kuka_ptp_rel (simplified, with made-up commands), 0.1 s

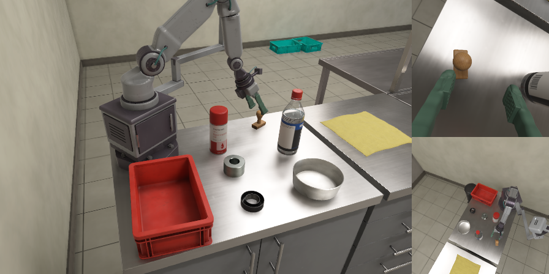R joints -60 46 125 11 -19 161, 234 382 934, 29 38 -88, 91 -40 13, 65. Camera 729 -548 1488, -53 64 -56, 78 63 -1

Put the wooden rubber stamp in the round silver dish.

PTP_REL {A1 -0.12, A2 0.31, A3 -1.32, A4 -4.02, A5 1.06, A6 1.26}
